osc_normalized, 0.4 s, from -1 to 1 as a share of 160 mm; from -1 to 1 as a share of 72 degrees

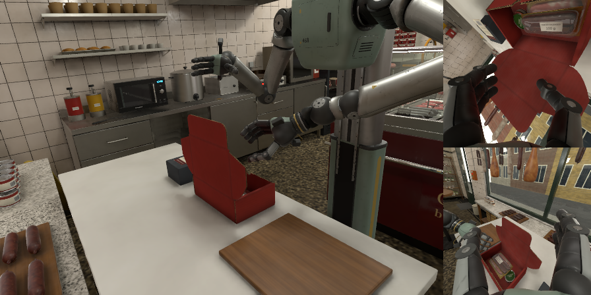R 495 -103 1290, 58 81 -7, 81 -56 16, 126, tips 0 -75 145, 23 74 147, 0 74 147, -23 74 147. L 492 123 1065, 66 -59 -47, 35 79 -51, 69, tips 0 44 145, 23 -42 147, 0 -42 147, -23 -43 146. Base. Camera 885 822 1354, -37 -87 -33, -91 41 -8

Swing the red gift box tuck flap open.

[0.000, 0.000, 0.000, 0.000, 0.000, 0.000, -1.00, 0.000, 0.000, 0.000, 0.000, 0.000, 0.000, 0.000, 0.000, 0.000, 0.000, 0.000, 0.000, 0.030, 0.042, 0.211, -0.356, 0.094, 0.318, -0.10, 0.000, 0.000, 0.000, 0.000, 0.000, 0.000, 0.000, 0.000, 0.000, 0.000, 0.000, 0.000, 0.000, 0.000, 0.000]
